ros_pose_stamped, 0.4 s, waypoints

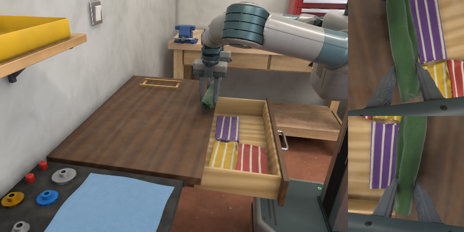R 542 -68 865, 0 14 -99, 100 -6 -1, 34. L 551 89 866, 1 -14 -99, -100 6 -2, 42. Base. Camera 461 1190 1333, 19 -88 -45, -98 -21 1
right_pose: {position: {x: 0.5418, y: -0.0683, z: 0.8649}, orientation: {x: -0.727, y: -0.683, z: -0.047, w: 0.051}}
right_gripper: {position: 0.0344}
left_pose: {position: {x: 0.5506, y: 0.0888, z: 0.8659}, orientation: {x: 0.683, y: -0.727, z: 0.054, w: 0.042}}
left_gripper: {position: 0.0420}
base: {forward: 0.0000, left: 0.0000, turn_left: 0.000}

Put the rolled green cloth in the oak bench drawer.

right_pose: {position: {x: 0.4143, y: -0.0995, z: 0.8315}, orientation: {x: -0.711, y: -0.700, z: -0.036, w: 0.063}}
right_gripper: {position: 0.0251}
left_pose: {position: {x: 0.4153, y: 0.0581, z: 0.8326}, orientation: {x: 0.700, y: -0.710, z: 0.046, w: 0.055}}
left_gripper: {position: 0.0327}
base: {forward: 0.0000, left: -0.0001, turn_left: 0.000}
